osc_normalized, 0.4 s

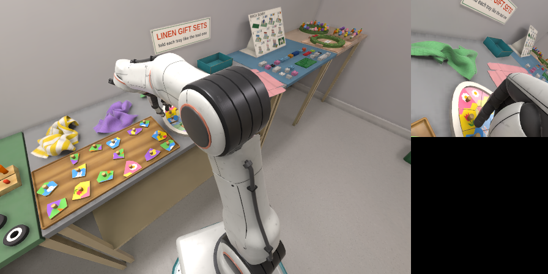R 683 114 75, 4 -4 -100, 76 -65 6, 7, tips 21 46 177, 22 87 178, 9 62 103, -14 57 92, -30 56 84. Base. Camera 17 132 583, 64 -21 -74, -31 -95 0

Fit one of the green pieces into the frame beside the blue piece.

[0.028, 0.273, 0.004, -0.009, -0.002, 0.760, 0.91, 0.000, 0.000, 0.000, 0.000, 0.000, 0.000, 0.000, 0.000, 0.006, 0.000, 0.000, 0.000, 0.000, 0.000, 0.000, 0.000, 0.000, 0.000]
